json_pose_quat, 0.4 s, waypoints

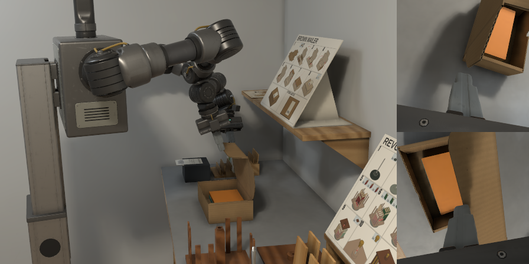R 494 20 239, 30 -5 -95, 94 -16 30, 0. L 611 207 181, -5 -58 -82, -100 6 2, 0. Base. Camera -111 -1597 711, 30 93 -23, 95 -31 -3
{"right": {"position": [0.494, 0.020, 0.239], "rotation": [0.116, 0.755, 0.638, 0.100], "gripper": 0.000}, "left": {"position": [0.611, 0.207, 0.181], "rotation": [0.226, 0.655, -0.693, 0.202], "gripper": 0.000}, "base": [0.000, 0.000, 0.000]}

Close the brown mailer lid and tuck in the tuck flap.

{"right": {"position": [0.513, 0.017, 0.201], "rotation": [0.146, 0.749, 0.633, 0.126]}}
